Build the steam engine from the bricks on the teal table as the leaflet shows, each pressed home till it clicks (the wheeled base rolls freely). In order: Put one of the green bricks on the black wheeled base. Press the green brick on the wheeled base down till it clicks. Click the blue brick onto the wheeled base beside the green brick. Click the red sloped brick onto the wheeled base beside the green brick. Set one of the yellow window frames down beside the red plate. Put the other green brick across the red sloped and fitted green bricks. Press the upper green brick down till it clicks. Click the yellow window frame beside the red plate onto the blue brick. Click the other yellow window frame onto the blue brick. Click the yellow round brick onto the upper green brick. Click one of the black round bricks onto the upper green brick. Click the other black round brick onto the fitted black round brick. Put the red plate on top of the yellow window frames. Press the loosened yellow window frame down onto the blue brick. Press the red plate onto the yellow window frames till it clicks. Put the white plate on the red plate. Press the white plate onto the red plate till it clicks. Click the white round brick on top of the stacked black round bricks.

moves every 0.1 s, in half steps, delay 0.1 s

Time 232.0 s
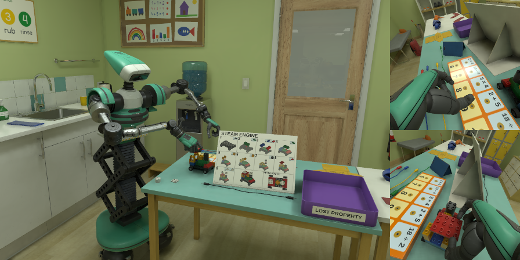C513 R498635674518592533589499455027t516519607i516576608m506545563r489543556l478541551e393594627 L530625727488591460404500528025t557457618i517392621m504443611r489458591l479462571e474550823

Rt501506499i501493498 Lt490449463i507480486m501428484r495413498l481423510
Lt488473479i504491492l486444487
Lt494493495i501500500m500495495l496479486
Lt500508506i494521517m499521513r500507504l499497496
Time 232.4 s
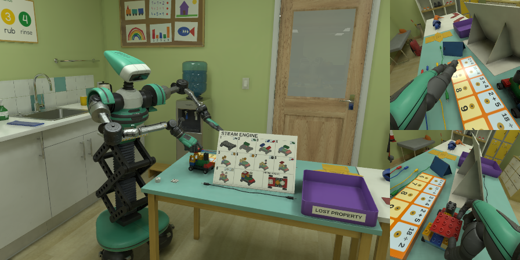C513 R498635674518592533589499455027t516518607i517575608m506545563r489543556l478541551e393594627 L530625727488591460404500528027t561399575i526361601m504353608r483362604l458382590e474550823

Lt494522513i491555527m499569515r502549516l503521511
Lt482534512i493579519m501595481r506588493l513561508
Lt469541501i497562506m503573453r506579460l518572481
Lt471534493m502530456r503542448l513551461
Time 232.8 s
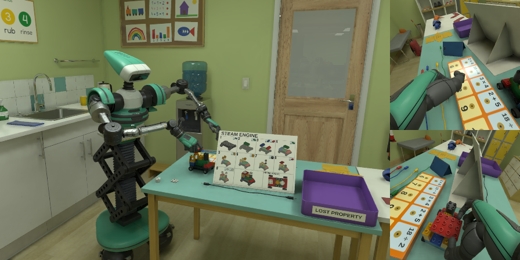C513 R498635674518592533589499455027t516518607i517575608m506545563r489543556l478541551e393594627 L530625727488591460404500528000t547426589i516432629m505443608r489437610l467429602e474550823

Lt481521494m501505480l509517465
Lt492509496i501503499m500501494
Lt497503498i501506498l501500494
R497500494 L495498493501508498500t498502499m500500499r500500499
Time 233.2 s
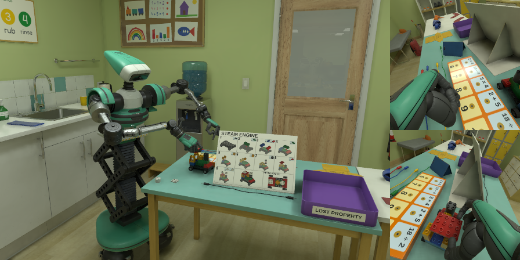C513 R498635674518592533589499455027t516518607i517575608m506545563r489543556l478541551e393594627 L530625727488591460404500528000t524454582i517449625m506457575r490460567l477462561e474550823

R489500482 L489496480502522492500t499501499i500501500
R484500472 L481494468503532488500t499500499
R481500468 L479494465503536488500t499500499
R481500468 L478494462501536487500
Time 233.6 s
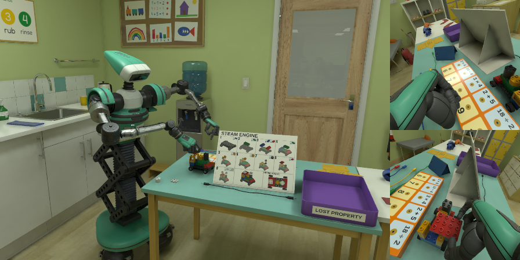C513 R496635669518592533589499455027t516518607i517575608m506545563r489543556l478541551e389594624 L527624722487592464412506547000t522456580i517452624m506456575r490460566l478462560e476552822

R481500468 L479494465501536487500t499500500
R486498476 L478492462501536487500
L478494462498536487500
L477496461498536487500
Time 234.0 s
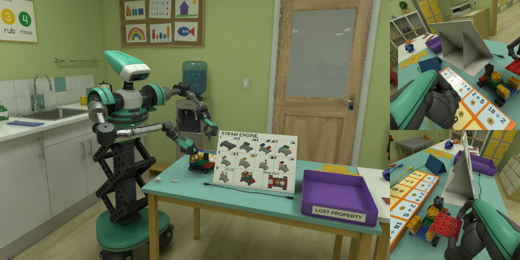C513 R493634665518592534589499455027t516518607i517575608m506545563r489543556l478541551e385593622 L523623715487594468425512565000t521456580i517452624m506456575r490460566l478462560e478555821

R500500500 L477496461496536486500
L475496460495536488500
L475498460495536488500
L475500460495536488500
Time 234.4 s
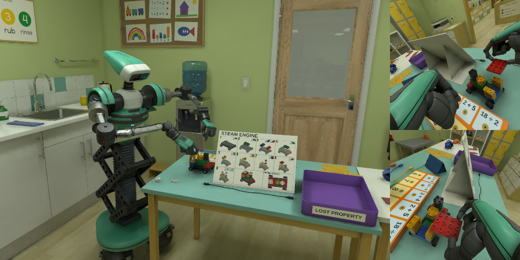C513 R493635664518592534589499455027t516518607i517575608m506545563r489543556l478541551e385593622 L518623707487594469446520582000t521456580i517452624m506456575r490460566l478462560e481561819

R500500500501500498500 L476502458494536487500
L478502459493536489500
L477504461493536489500
L479508465493536489500
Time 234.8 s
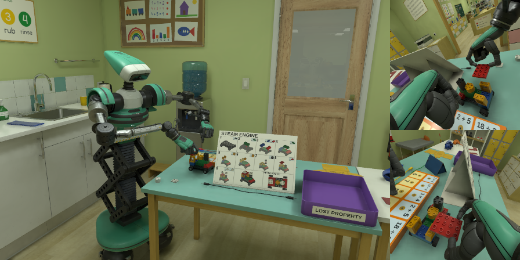C513 R493635664519592534589498455027t516518607i517575608m506545563r489543556l478541551e385594622 L513623698487594468470527592000t521456580i517452624m506456575r490460566l478462560e484571815

L480512467490534489500
L480514470489534491500
L484516472489536491500
L488518477491536492500
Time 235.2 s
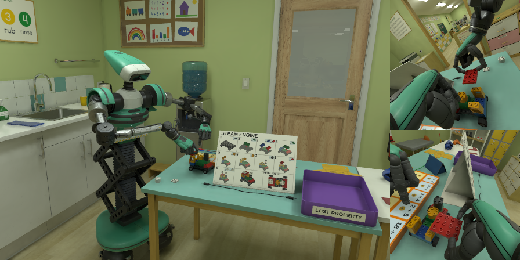C513 R493635664519592534589498455027t516518607i517575608m506545563r489543556l478541551e385594622 L509626691485593466496534594000t521456580i517452624m506456575r490460566l478462560e487581809

L491522483491536492500
L494524490490532494500
L496526495491522495500
L498522499495512497500
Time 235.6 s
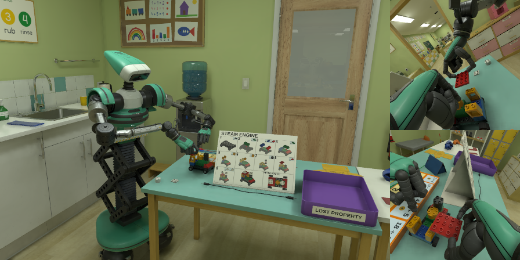C513 R493635664519592534589498455027t516518607i517575608m506545563r489543556l478541551e385594622 L507631688481591463520540589000t521456580i517452624m506456575r490460566l478462560e488591802

hold
L500502500
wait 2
L500502500
L499506502
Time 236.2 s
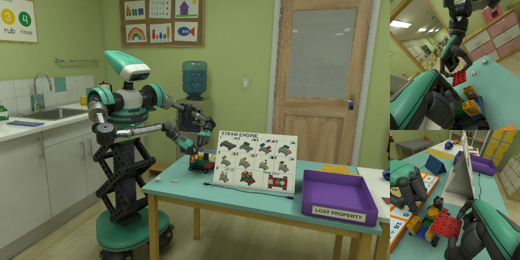C513 R493635664519592534589498455027t516518607i517575608m506545563r489543556l478541551e385594622 L507633688480591463523541588000t521456580i517452624m506456575r490460566l478462560e487593801

L500510504
L500510504
L501510503e500496500
L500510500
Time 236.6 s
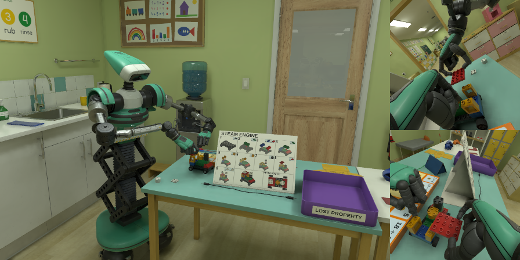C513 R493635664519592534589498455027t516518607i517575608m506545563r489543556l478541551e385594622 L507635689480591463523541588000t521456580i517452624m506456575r490460566l478462560e487594801

L500510500
L497508501
L500506500
L498506499
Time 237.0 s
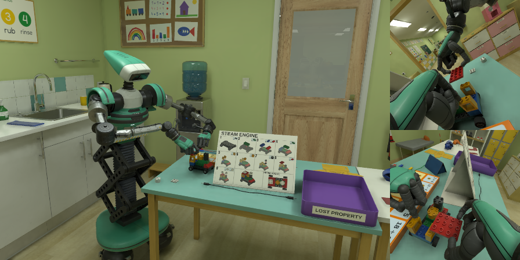C513 R493635664519592534589499455027t516518607i517575608m506545563r489543556l478541551e385593622 L507637689480591463523541588000t521456580i517452624m506456575r490460566l478462560e487594801

L498506496
L498506496
L498506496
L498508496
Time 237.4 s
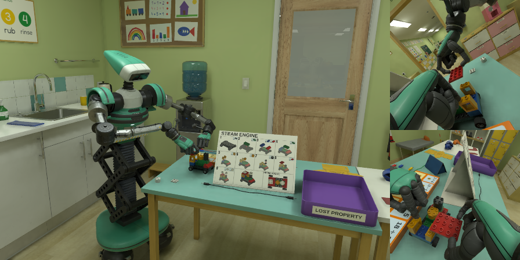C513 R493635665519592534589498455027t516518607i517575608m506545563r489543556l478541551e385593622 L506637688480591462523541588000t521456580i517452625m506456575r490460566l478462560e487594800

L498510496
L498512499
L498514499
L498516499
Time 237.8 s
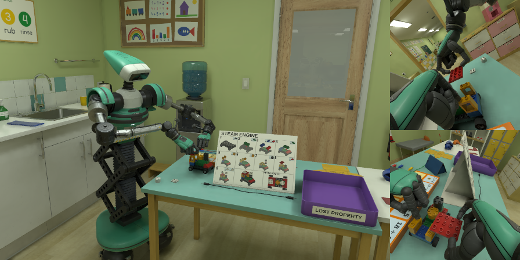C513 R493635665519592534589498455027t516518607i517575608m506545563r489543556l478541551e385593622 L506637688481590462523542588000t521456580i517452625m506456575r490460566l478462560e487595800

hold
L500500500
hold
hold
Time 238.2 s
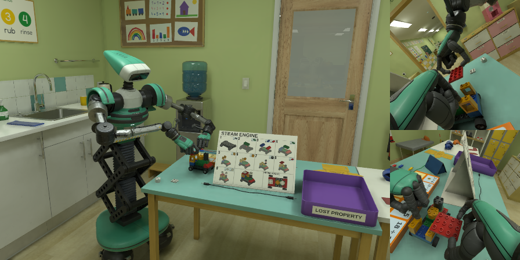C513 R493635665519592534589498455027t516518607i517575608m506545563r489543556l478541551e385593622 L506637688480591462523542588000t521456580i517452625m506456575r490460566l478462560e487595800

hold
hold
hold
hold
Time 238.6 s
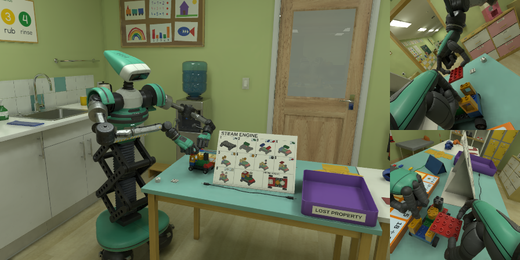C513 R493635665519592534589498455027t516518607i517575608m506545563r489543556l478541551e385593622 L506637687480591463523541588000t521456580i517452624m506456575r490460566l478462560e487595800

hold
L497500501
L497496501
Rt501507498 L497494501
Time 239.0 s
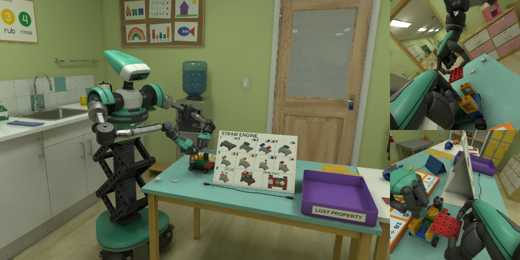C513 R493635664519592534589498455027t516518607i517575608m506545563r489543556l478541551e385593622 L506637688480591463523541588000t521456580i517452624m506456575r490460566l478462560e487594800

L495496501i499499500
L492498502
L491500504i500499500
L495502504
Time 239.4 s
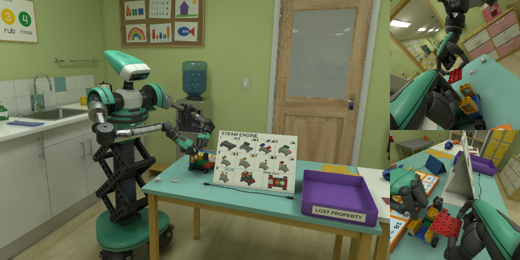C513 R493635664519592534589498455027t517519607i517576608m506545563r489543556l478541551e385593622 L505637688480591463523541588000t521456580i517453624m506456575r490460566l478462560e487594801

L498504503
L500506500i500498501
L500508500
L500508500
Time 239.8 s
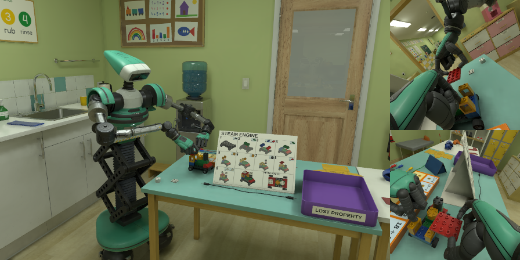C513 R493635664519592534589498455027t517519607i517576608m506545563r489543556l478541551e385593622 L504637688480591463523541588000t521456580i518454624m506456575r490460566l478462560e487594801

L499512502i499499500
L500514500i499499500
L500500500500500500500
Li499497501
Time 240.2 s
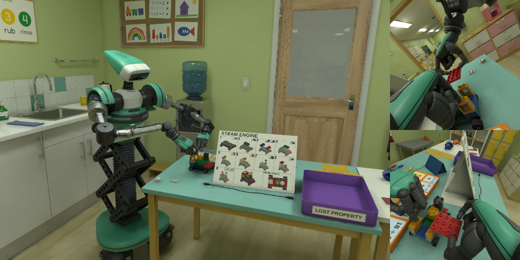C513 R493635665519592534589498455027t517519607i517576608m506545563r489543556l478541551e385593622 L505637688481590462523542588000t521456580i517453624m506456575r490460566l478462560e486594801

Li499497501
hold
hold
hold
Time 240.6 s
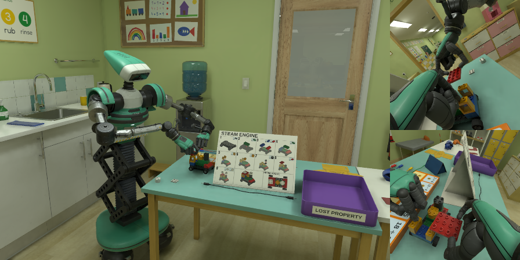C513 R493635665519592534589498455027t517519607i517576608m506545563r489543556l478541551e385593622 L505637688481590462523542588000t521456580i517451625m506456575r490460566l478462560e486594801

Li500499500
hold
L498488499502500501500i499500500
R501500503 L499470502i500502499
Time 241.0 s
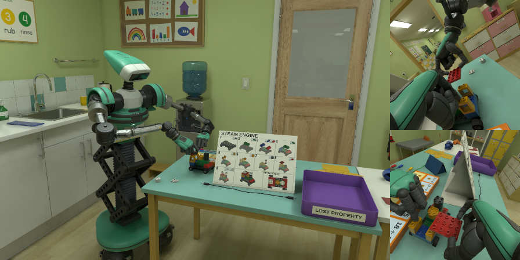C513 R493635664519592534589498455027t517519607i517576608m506545563r489543556l478541551e385593622 L505637688480590462523542588000t521456580i517451625m506456575r490460566l478462560e487594801

R501500505 L515456514500492500500i500501500
R502500508 L533456531500482500500
R506502513 L553470547502478501500i500501500
R510504519503500499500 L563484555502478501500i500501500
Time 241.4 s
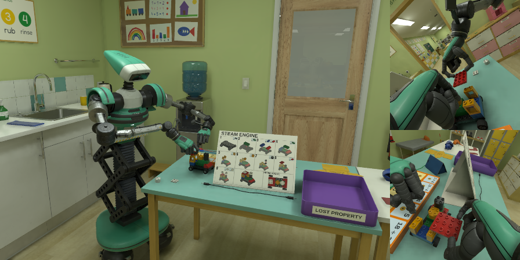C513 R493635665519592534589499455027t517519607i517576608m506545563r489543556l478541551e385593623 L508630691483591462518541589000t521456580i517451625m506456575r490460566l478462560e487589805

R513506529 L570498559500480500500
R516504532 L568502558500480500500
R517506535503500499500 L559500550500482500500
R516506532 L546498541500484500500
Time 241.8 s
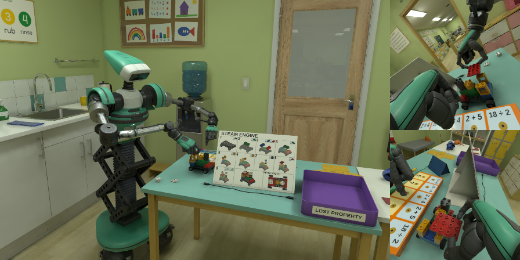C513 R496636671519592535589499455027t517519607i517576608m506545563r489543556l478541551e389595625 L522628703488591460504541591000t521456580i517453624m506456575r490460566l478462560e484581812

R513504529 L527498525503490499500
R509502521 L512498512
R505502512 L502498501500498500500
hold
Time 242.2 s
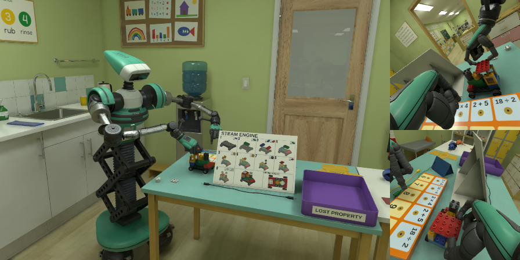C513 R499637677519591536589499455027t517519607i517576608m506545563r489543556l478541551e393597629 L529628709492591460497540592000t521456580i517453624m506456575r490460566l478462560e484577814

hold
hold
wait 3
R500500500502500501500
hold
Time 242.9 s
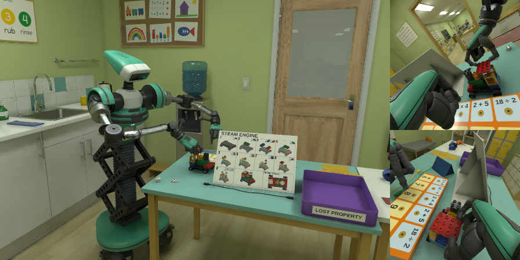C513 R499637677519591536589499455027t517519607i517576608m506545563r489543556l478541551e393597629 L528628709492591459496540591000t521456580i517453624m506456575r490460566l478462560e484577814

R500498500t499507498
hold
hold
R497504501499500497500
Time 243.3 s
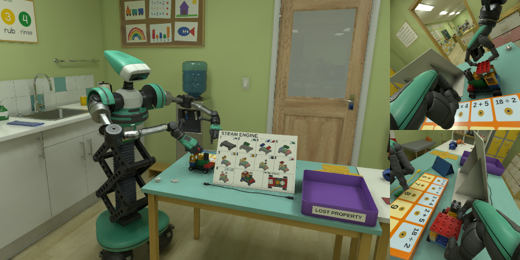C513 R499637677519591537589500455027t516519607i517576608m506545563r489543556l478541551e393597629 L528628709492591459496540591000t521456580i517453624m506456575r490460566l478462560e484577814

R495508501
R495512501
R497512501 L500500500
hold
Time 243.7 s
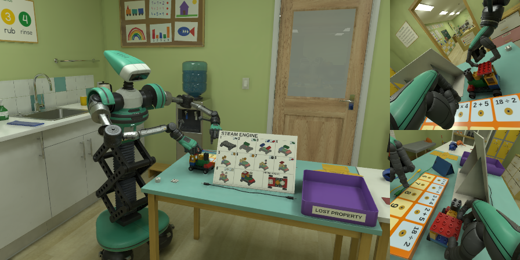C513 R498639677520591537589499455027t516519607i517576608m506545563r489543556l478541551e392598629 L528628709492591459496540591000t521456580i517453624m506456575r490460566l478462560e484577814

R500504500
hold
hold
R499500502500502500500
R501500503500504500500
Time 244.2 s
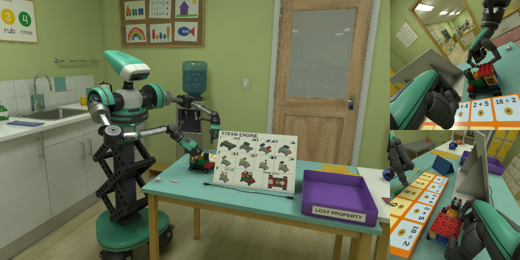C513 R498640677520591537589499455027t516519607i517576608m506545563r489543556l478541551e392598629 L528628709492591459496540591000t521456580i517453624m506456575r490460566l478462560e484577814

hold
R500500500
R501504498
R500508500
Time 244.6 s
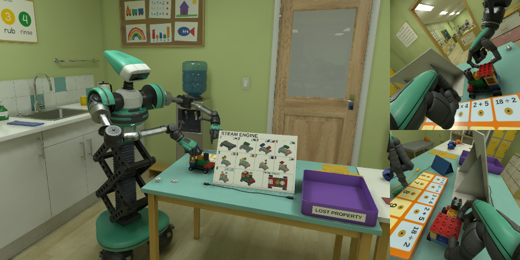C513 R499640678520591536589499454027t516519607i517576608m506545563r489543556l478541551e392599630 L529628709492591459496540591000t521456580i517453624m506456575r490460566l478462560e484577814

R500506500e501496498
hold
hold
hold
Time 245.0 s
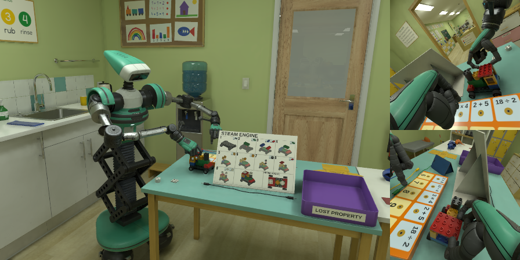C513 R499641677521591536589498454027t516519607i517576608m506545563r489543556l478541551e392598629 L528628709492591459496540591000t521456580i517453624m506456575r490460566l478462560e484577814

hold
Rt500503499i500496499
Rt499500500i500499500
R497500501t499499500i500501500
R499498502499500502500t499498501i500502500
R501494503488502509500t500497501i500503501
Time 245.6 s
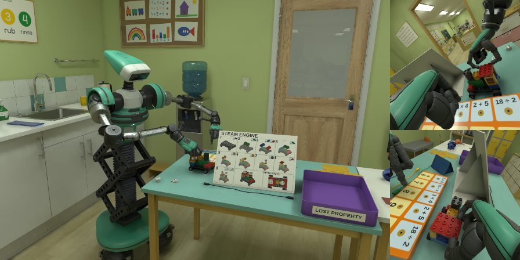C513 R498641678520591536589499454028t516518607i517576608m506545563r489543556l478541551e392598629 L528628709492591459496540591000t521456580i517453624m506456575r490460566l478462560e484577814

R501492505475502515500t500497502i499503502m500499502r500499501l500499501
R503490506467500518500m500499505r500500503l501499504
R503492506464500518500t500498501m500498507r500499504l501499503
R502492508465502521500m500499507r501497505l501499505
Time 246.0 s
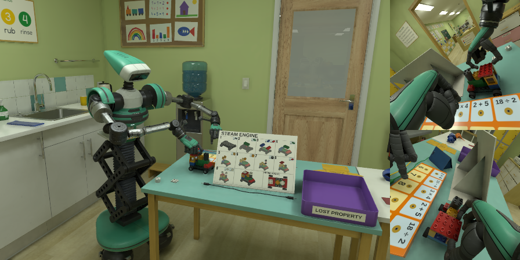C513 R499640678511598519588499453032t516515609i516580610m506544567r490543558l478540554e399595632 L528628709492591459496540591000t521456580i517453624m506456575r490460566l478462560e484577814

R500492507467502520500m500500505r501497504l501499504
R500494504479500513500m500501503r500498504l501499504
Rr500500502l500500502
Rm500500501r500500502
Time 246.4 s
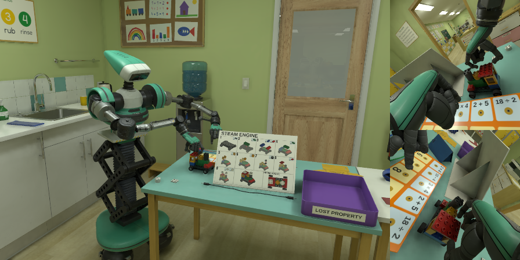C513 R499639678500600500588500452033t516514609i516580610m506544573r490539564l479539559e408590638 L529628709492591459496540591000t521456580i517453624m506456575r490460566l478462560e484577814

Rl500500501
Rt500503498i500497498r500501502
R501500503t501505498i501495498
R502500504
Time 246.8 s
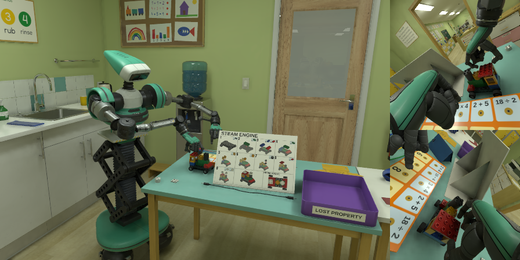C513 R499639678500600500588500452030t516516608i516578609m506544574r490540566l478539560e408590638 L528628709492591459496540591000t521456580i517453624m506456575r490460566l478462560e484577814

R501500505498500499500t500504499i500496499
R500498504t500505500i500495500
R500498504t500504500i500495500
R502498504i501495500
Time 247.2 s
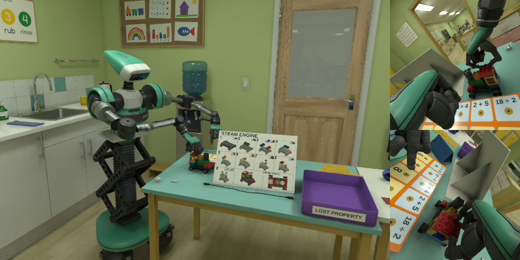C513 R499638679500600499588499452020t516522607i517571608m506544574r490540566l479539560e409590639 L528628709492591459496540591000t521456580i517453624m506456575r490460566l478462560e484577814

R502498504i501495500
R500498504t501501500i501495500
R500498504t501503500i501495500
R500498504t500504500i500495500
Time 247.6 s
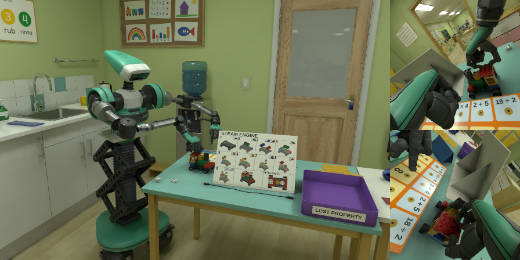C513 R499638679500600499588499452016t517524607i518566608m506544574r490540566l479539560e409590639 L529628709492591459496540591000t521456580i517453624m506456575r490460566l478462560e484577814

R501498503t500504499i500495500
R502498504498500499500t500504499i500495500
R502498504t501504500i501495500
R501500503t501504500i501495500
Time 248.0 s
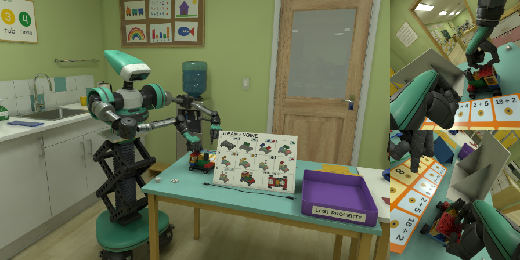C513 R500638680501600499588499452008t517529606i518560608m506544574r490540566l479539560e410590640 L528628709492591459496540591000t521456580i517453624m506456575r490460566l478462560e484577814

R499504502t500504500i500495500e503494499
R499508502t500504500i501495500
R500510500t500504500i501495500
R500512500t500504500
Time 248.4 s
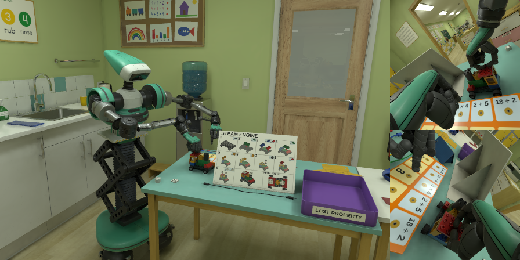C513 R500639681501600498588498452000t518534606i519553608m506544574r490540566l479539560e410589640 L528628709492591459496540591000t521456580i517453624m506456575r490460566l478462560e484577814

R499514502t500504500
R499518502
R497520501t500503501
R497522501t500503501
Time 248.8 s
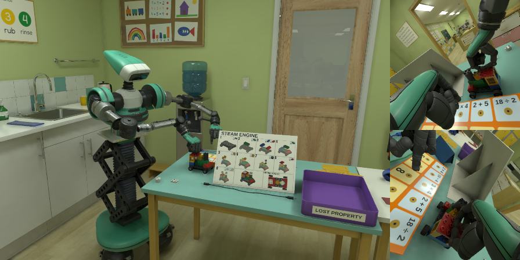C513 R500640681502600498588498452000t517538606i520550607m506544574r490540566l479539560e410590640 L528628709492591459496540591000t521456580i517453624m506456575r490460566l478462560e484577814

R497526501t500504501
R500500500
Rt500500499i499500501r500500499
Rt501501499i500498500m500500498r500500497l500500498
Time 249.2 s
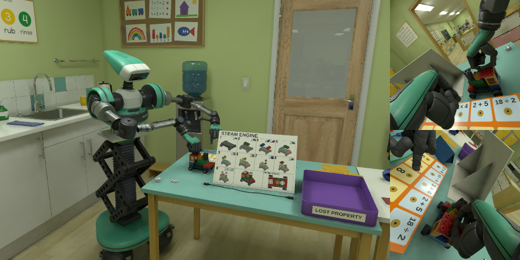C513 R500640681501600499588498452000t517540607i520552608m506544574r490540566l479539560e410590640 L528628709492591459496540591000t521456580i517453624m506456575r490460566l478462560e484577814

Rt501502498i500497499m500500497l501500497
Rm500500497r500500497
Rm500500497r500500497l501501498
R499500502t501507497i501495498r500501498l500501498
